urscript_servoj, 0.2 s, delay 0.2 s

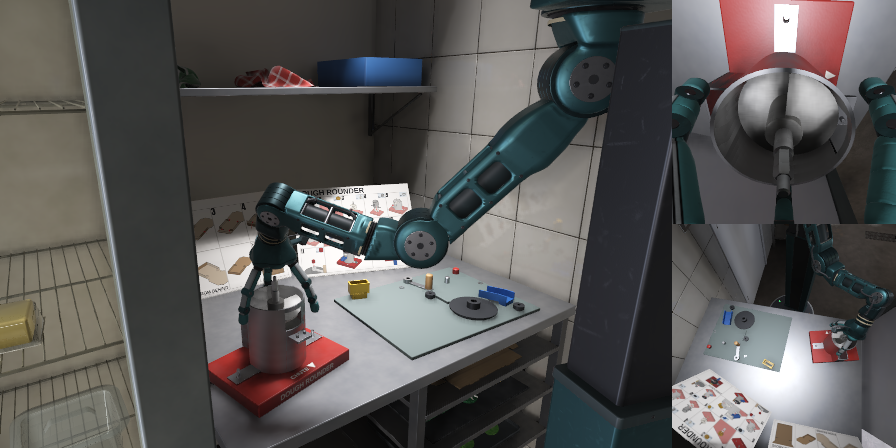R joints -63 35 73 -34 -86 -125, 372 434 164, 0 0 -100, -100 -6 0, 148, tips 0 -84 153, 73 42 153, -73 42 152. Torso joints 793. Base. Camera -501 546 601, 92 -26 -29, -27 -96 -1
servoj([-1.0962, 0.6065, 1.2795, -0.5902, -1.4955, -2.1796])
rq_move(0)
set_thumb([0.000, -0.084, 0.153])
set_index([0.073, 0.042, 0.153])
set_middle([-0.073, 0.042, 0.152])
set_torso([0.793])
set_base([0.000, 0.000, 0.0000])

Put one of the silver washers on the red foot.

servoj([-1.0900, 0.6259, 1.3265, -0.5870, -1.5624, -2.2092])
rq_move(34)
set_thumb([0.000, -0.072, 0.152])
set_index([0.062, 0.036, 0.153])
set_middle([-0.061, 0.036, 0.152])
